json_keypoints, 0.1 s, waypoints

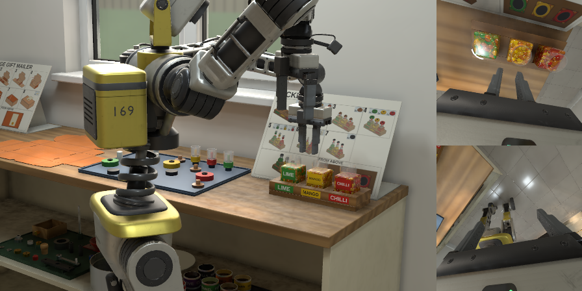R 279 -197 1179, 0 0 -100, 0 -100 0, 110. L 506 131 1000, 1 0 -100, 52 -86 1, 28. Base. Camera -405 -1454 1427, 37 90 -23, 93 -37 1
{"right": {"points": [279.1, -197.2, 1299.4, 279.3, -131.8, 1179.6, 279.1, -261.8, 1179.2]}, "left": {"points": [505.7, 131.0, 1120.0, 518.8, 110.4, 1000.2, 494.1, 151.1, 999.9]}, "base": [0.0, 0.0, 0.000]}

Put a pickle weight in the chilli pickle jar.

{"right": {"points": [278.5, -197.6, 1299.6, 278.7, -132.4, 1179.8, 278.5, -262.4, 1179.5]}, "left": {"points": [415.6, 199.6, 1100.1, 432.7, 183.1, 980.1, 398.5, 216.2, 980.0]}, "base": [-0.1, 0.0, 0.000]}
